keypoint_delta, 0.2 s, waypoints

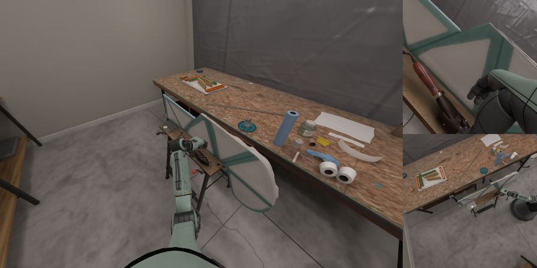R -31 689 636, 13 98 17, 58 -21 79, 72, tips 19 11 149, 28 102 150, 5 102 150, -16 102 145. Base. Head -31 40. Camera 1558, 0 65 76, 100 0 0

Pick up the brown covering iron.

R499507507492500494501501501t500498500i500502500m500503500r500503500 B500500500 E500500
